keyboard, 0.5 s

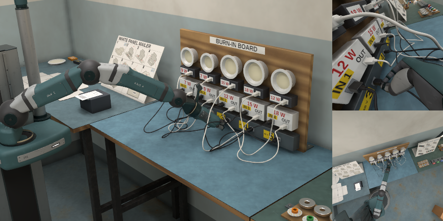R 196 760 1703, 52 53 67, 57 36 -74, 0, tips 15 38 123, 17 54 125, 6 44 73. Base. Camera 802, -2 38 93, 100 5 0

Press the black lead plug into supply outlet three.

> d5 w7 index -1 1 0
